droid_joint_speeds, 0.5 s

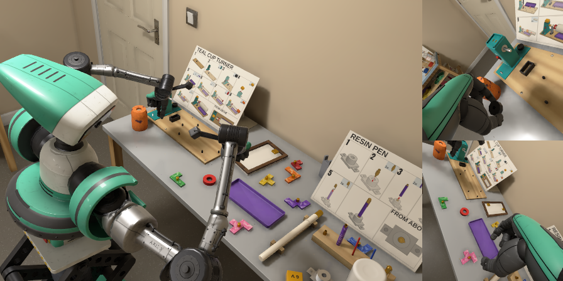R joints 110 89 -64 119 110 -85 1, 395 -299 308, 0 -1 -100, 82 58 0, 23, tips 15 21 124, 15 73 125, 6 43 74, -10 41 66, -21 39 60. L joints 120 39 -113 93 76 -102 119, 555 255 141, -5 2 -100, -32 -95 0, 13, tips 16 -26 124, 15 -63 125, 6 -45 62, -10 -43 56, -22 -42 51. Torso joints 224. Base. Camera -265 -871 1068, 57 56 -61, 73 -68 6

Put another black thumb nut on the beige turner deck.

[0.00, 0.00, 0.00, 0.00, 0.00, 0.00, 0.00, 0.76, 0.000, 0.000, 0.000, 0.000, 0.000, 0.000, 0.000, 0.000, 0.000, 0.000, 0.000, 0.000, 0.000, 0.000, 0.000, -0.25, -0.06, -0.07, -0.85, -0.03, 0.17, -0.14, 1.00, 0.000, 0.000, 0.000, 0.000, 0.000, 0.000, 0.000, 0.000, 0.000, 0.000, 0.000, 0.000, 0.000, 0.000, 0.000, 0.000, 0.000, 0.000, 0.000]
